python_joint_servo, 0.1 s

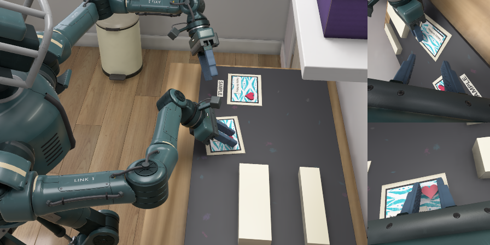R joints 90 -3 -98 82 -139 78 89, 562 112 896, 76 5 -64, 8 -100 1, 31. L joints 91 70 -83 90 -50 67 -145, 511 278 985, 24 -72 -65, -22 61 -76, 50. Torso joints 297. Base. Camera 440 -876 1898, 0 72 -69, 100 0 -1
right.servo_j([1.576, -0.051, -1.711, 1.437, -2.429, 1.366, 1.561])
right.gripper.move(0.031)
left.servo_j([1.597, 1.218, -1.451, 1.577, -0.872, 1.177, -2.539])
left.gripper.move(0.050)
torso.move(0.297)
base.move(0.000, 0.000, 0.000)

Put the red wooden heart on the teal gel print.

right.servo_j([1.563, -0.049, -1.719, 1.432, -2.443, 1.347, 1.564])
right.gripper.move(0.027)
